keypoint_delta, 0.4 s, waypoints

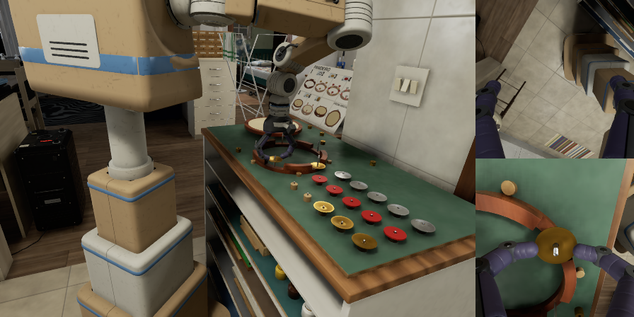R 129 361 832, 0 100 0, -94 0 -33, 37, tips 0 -26 130, 0 27 130. L -465 46 1189, 0 100 0, 88 0 -47, 126, tips 0 75 146, 0 -74 147. Base. Camera 1290, 1 40 92, 100 -3 0

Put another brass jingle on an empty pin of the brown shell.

R500521500486501497514501506t500504499i500495499 L500500500 B500500500
